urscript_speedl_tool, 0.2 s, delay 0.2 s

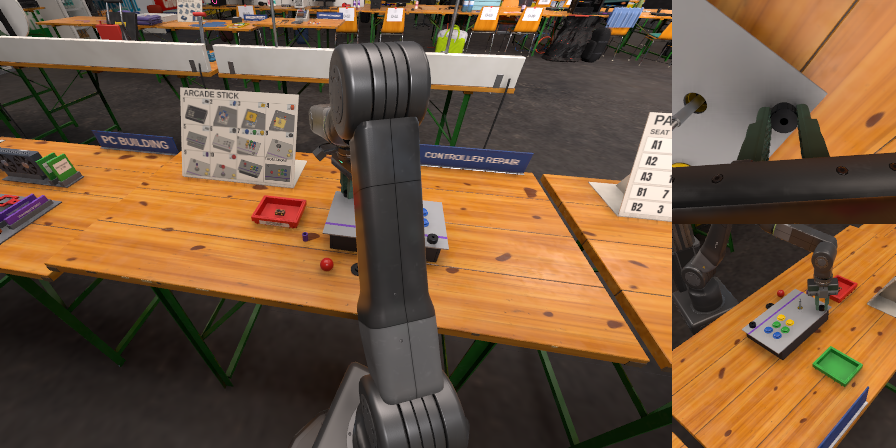R 35 491 691, 0 100 0, -52 0 85, 23. Base. Camera 569, 0 67 74, 100 0 0

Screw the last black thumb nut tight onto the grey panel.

speedl(in_tool([0.000, 0.000, 0.000, 0.00, 0.00, 2.01]), a=5)
rq_move(220)
set_base([0.000, 0.000, 0.00])
